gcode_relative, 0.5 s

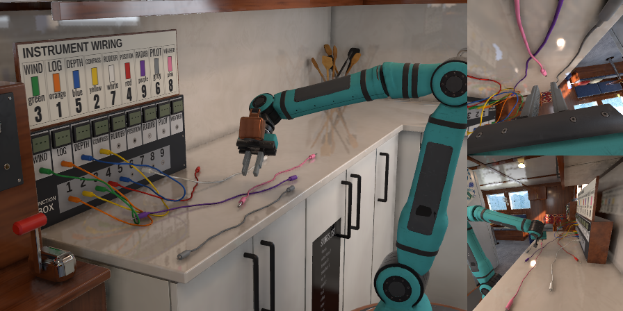R 484 176 74, -11 76 -64, -99 -14 0, 23. Camera -210 1647 541, 44 -86 -25, -89 -45 -2

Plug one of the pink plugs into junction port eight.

G91 G1 X-4.1 Y45.2 Z-43.5 A-0.2 B0.1 C2.2 S22.6
